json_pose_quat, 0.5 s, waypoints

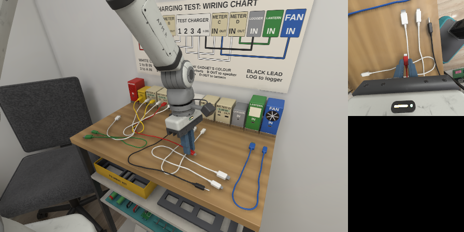R 300 -377 40, -12 -9 -99, -61 79 0, 12. Base. Camera -108 -260 398, 85 -16 -50, -21 -98 -5
{"arm": {"position": [0.300, -0.377, 0.040], "rotation": [0.071, 0.323, -0.943, 0.025], "gripper": 0.012}, "base": [0.000, 0.000, 0.000]}

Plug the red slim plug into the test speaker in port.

{"arm": {"position": [0.350, -0.355, 0.081], "rotation": [0.073, 0.419, -0.904, 0.036], "gripper": 0.000}}
